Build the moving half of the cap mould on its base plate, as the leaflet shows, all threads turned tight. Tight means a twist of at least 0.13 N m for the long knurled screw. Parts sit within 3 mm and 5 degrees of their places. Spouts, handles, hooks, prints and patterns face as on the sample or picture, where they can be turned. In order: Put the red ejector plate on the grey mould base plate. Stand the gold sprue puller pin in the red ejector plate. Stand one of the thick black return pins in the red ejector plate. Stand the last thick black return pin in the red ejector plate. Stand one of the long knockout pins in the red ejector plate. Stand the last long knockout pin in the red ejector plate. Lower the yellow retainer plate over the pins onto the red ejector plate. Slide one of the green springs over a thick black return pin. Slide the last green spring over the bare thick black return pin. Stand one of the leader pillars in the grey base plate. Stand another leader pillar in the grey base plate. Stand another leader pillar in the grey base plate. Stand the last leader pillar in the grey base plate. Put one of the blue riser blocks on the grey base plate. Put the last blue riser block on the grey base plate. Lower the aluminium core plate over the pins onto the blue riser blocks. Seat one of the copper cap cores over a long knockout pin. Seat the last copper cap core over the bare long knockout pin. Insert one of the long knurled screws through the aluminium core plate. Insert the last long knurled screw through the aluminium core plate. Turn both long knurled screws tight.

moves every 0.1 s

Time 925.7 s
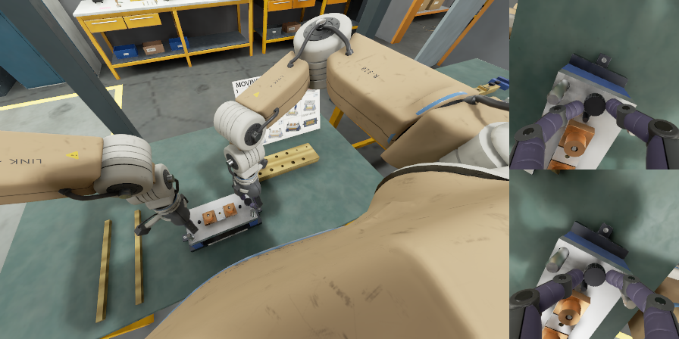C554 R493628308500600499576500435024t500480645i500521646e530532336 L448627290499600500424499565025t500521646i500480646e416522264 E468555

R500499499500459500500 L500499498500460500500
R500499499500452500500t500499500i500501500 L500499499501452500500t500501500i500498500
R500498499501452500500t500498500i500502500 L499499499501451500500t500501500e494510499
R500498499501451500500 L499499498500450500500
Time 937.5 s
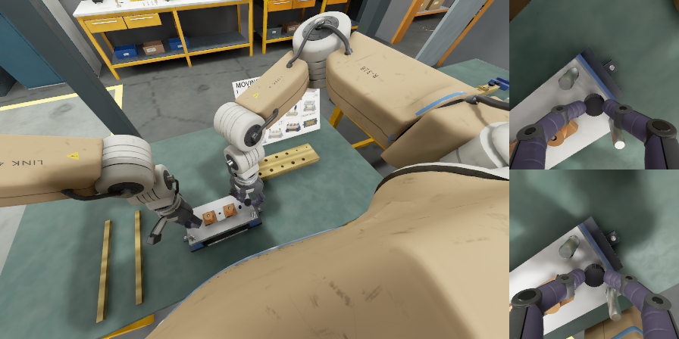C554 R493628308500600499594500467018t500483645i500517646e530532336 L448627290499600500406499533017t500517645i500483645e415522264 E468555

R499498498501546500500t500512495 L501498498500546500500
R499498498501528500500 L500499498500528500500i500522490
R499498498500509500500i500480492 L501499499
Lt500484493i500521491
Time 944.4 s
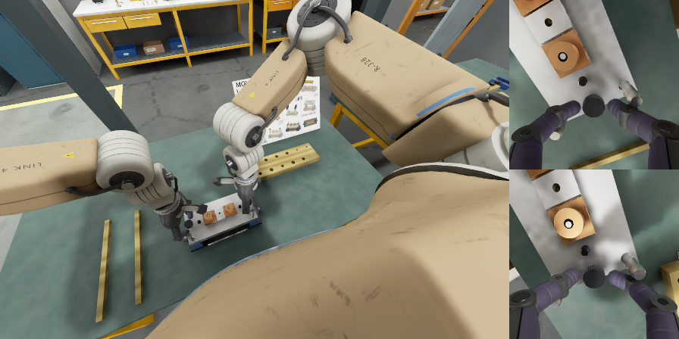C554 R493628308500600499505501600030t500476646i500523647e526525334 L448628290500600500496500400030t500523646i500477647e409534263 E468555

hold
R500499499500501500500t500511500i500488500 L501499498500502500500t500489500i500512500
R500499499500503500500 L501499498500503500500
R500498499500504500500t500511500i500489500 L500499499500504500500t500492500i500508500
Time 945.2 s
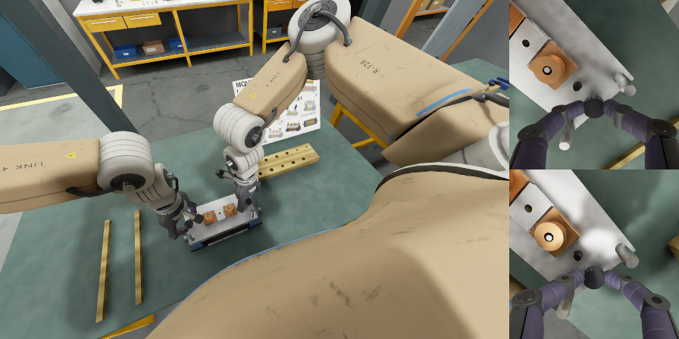C555 R493629308500600499546501589017t500483645i500516646e527527334 L448628290500600500460500409017t500517645i500483646e410532263 E468555

R501498498500547500500i500457471 L500498498t500468481i500545469
R501498498500548500500e501503500 L500497499500503500500t500468482
R500497498500547500500t500529483
R500497498500547500500
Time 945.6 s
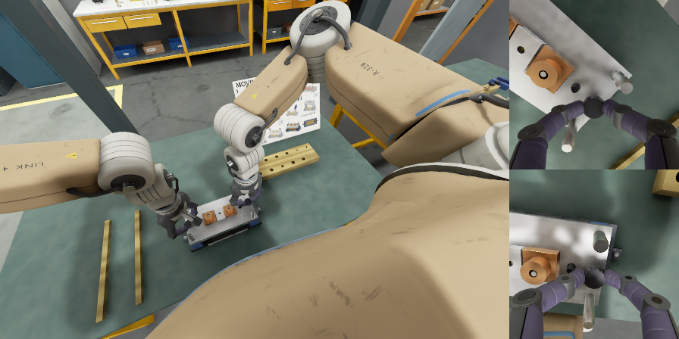C554 R493629308500600499593500538017t500483645i500517646e528529335 L448628290500600500456499410017t500517645i500483646e411532263 E468555

R500497498500545500500i500457470
R500497498500529500500
hold
hold
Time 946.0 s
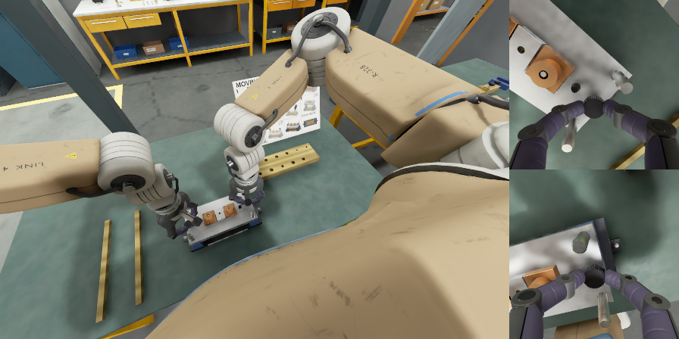C554 R493629308500600499600500506017t500483645i500517646e529531335 L448628290500600500456499410017t500517645i500483646e411532263 E468555

R500497498500502500500
hold
Rt500523488i500465480 L500498499501504500500
Rt500508497i500487495 L500498499501522500500
Rt500499500i500501500 L500498499500541500500
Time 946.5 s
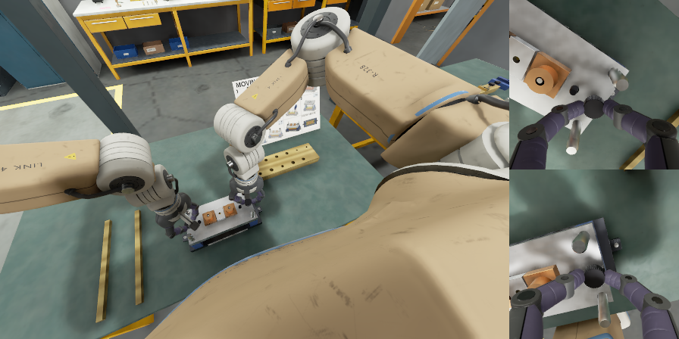C554 R493629308500600500600500506018t500482645i500517646e528531335 L448628290500600500438500421017t500517645i500484646e411531263 E468555

Rt500497500i500503500 L500498499500550501500e508487502
R499498499t500496500i500504500 L498498500500552501500
Rt500494500i500506500 L497497503500551500500i500542471
L496497505501548500500
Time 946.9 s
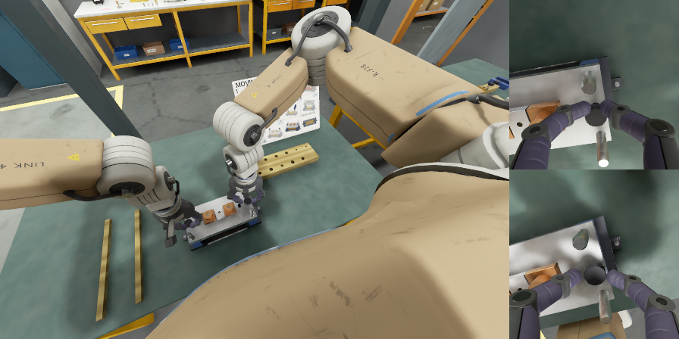C554 R492628309500600500600500504029t500477645i500523646e528530337 L448628289500600499401499485008t500514644i500490644e413526265 E468555

Rt500497501 L497497508502529500500
Ri500501500 L498497510502511501500
L500496511502503501500
hold
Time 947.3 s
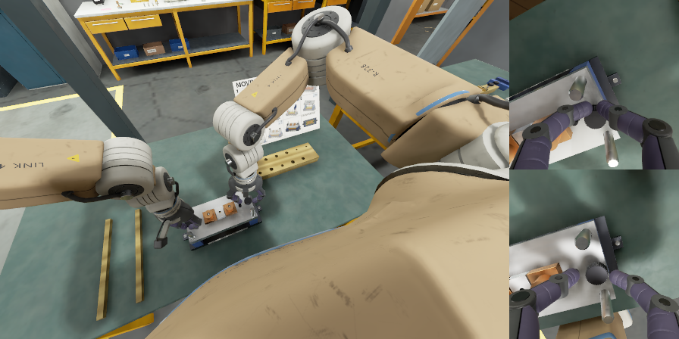C554 R492628309500600500600500504032t500476646i500525647e529530337 L448628289499600498400499502004t500511643i500491644e414525265 E468555

Rt500499500
R502499501 Lt500480489i500530482
R502493501t500498500 Lt500493497i500511495
R501485501t500499500 Lt500501500i500499500
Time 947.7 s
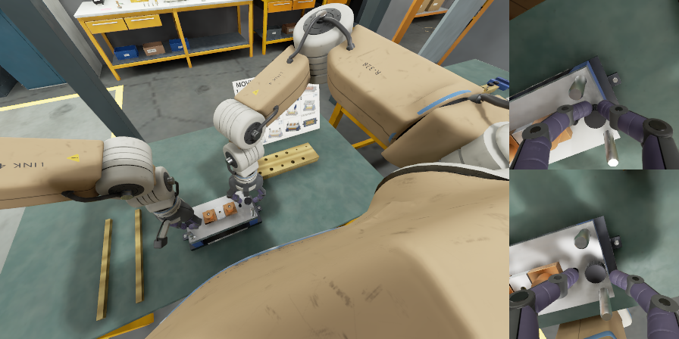C554 R493626309500600499600500504034t500474646i500525647e529530337 L448628289499600499400499502007t500513644i500489644e414525265 E468555

R501480501 Lt500503500i500497500
R502479499 L500497510t500504500i500496500
R509478495t500501500 Lt500510501i500490501
R517478491 Lt500511501i500488502
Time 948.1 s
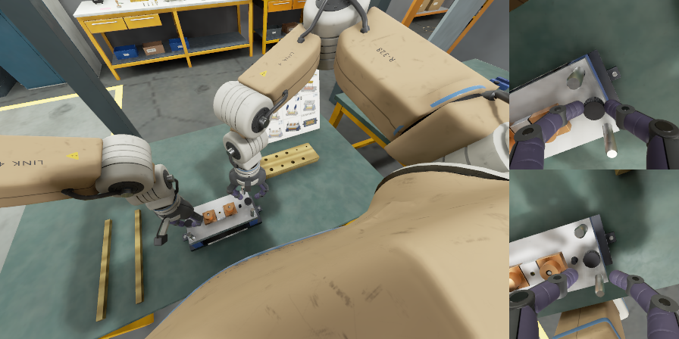C554 R495617307500600500600500504034t500475646i500525647e531523336 L448628291499600500400499502024t500521645i500480645e414525264 E468555

R522478486 Lt500510501i500490501
R524476482 L501497497t500504501i500495501
R522478483 L501491496t500500501i500499500
R517483487 L500484497t500498500
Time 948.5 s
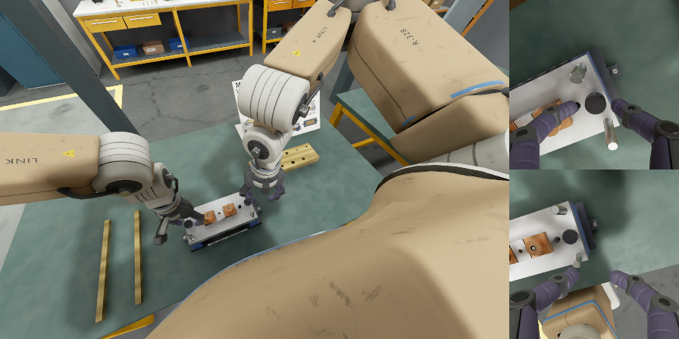C554 R504608301499600500600501504033t500475646i500525647e536515336 L448625290499600501400499502036t500527646i500474646e414523264 E468555

R512489491 L499480499i500502500e500484497
R508494493 L499479498
R504496496 L499478489
L498477480
